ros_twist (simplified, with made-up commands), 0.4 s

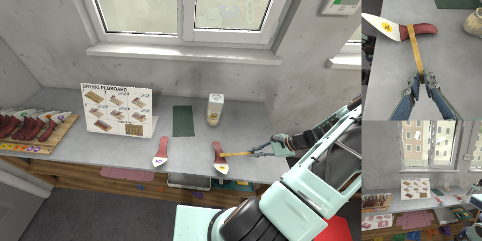R 428 -203 47, 17 54 -82, 95 14 28, 13. Base. Head 6 49. Camera -2 143 761, 66 7 -75, 10 -99 0

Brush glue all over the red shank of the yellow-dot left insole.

twist: {linear: {x: 0.004, y: -0.030, z: -0.007}, angular: {x: -0.04, y: -0.01, z: 0.00}}
gripper: {position: 0.009}
cmd_vel: {linear: {x: 0.000, y: 0.000}, angular: {z: 0.000}}
head: {pan: 0.00, tilt: 0.00}
